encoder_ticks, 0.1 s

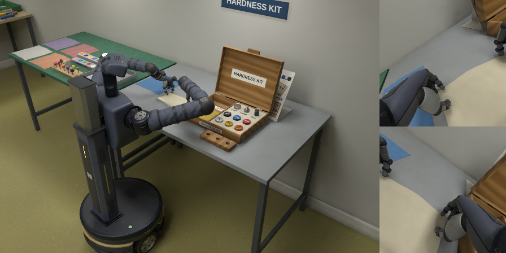R joints 106 41 -98 111 70 -70 75, 553 -105 20, -1 10 -99, 100 5 -1, 17, tips 15 24 125, 15 69 126, 6 43 75, -10 41 66, -21 39 60. L joints 110 42 -103 111 71 -63 78, 555 101 22, -1 -19 -98, -100 4 0, 16, tips 15 -25 124, 15 -69 126, 6 -44 74, -10 -40 67, -21 -40 59. Torso joints 447. Base. Camera -859 -1468 1123, 60 59 -55, 69 -72 -1
3258,2516,933,3312,2840,1250,2898,17,15,24,125,15,69,126,6,43,75,-10,41,66,-21,39,60,3299,2530,877,3316,2860,1330,2931,16,15,-25,124,15,-69,126,6,-44,74,-10,-40,67,-21,-40,59,447,0,0,2048

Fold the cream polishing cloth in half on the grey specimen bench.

3255,2516,932,3313,2836,1252,2900,17,15,24,125,15,69,126,6,44,74,-10,41,66,-21,40,59,3295,2530,876,3317,2855,1332,2933,16,15,-25,125,15,-69,126,6,-44,75,-10,-40,67,-21,-40,58,447,0,0,2048
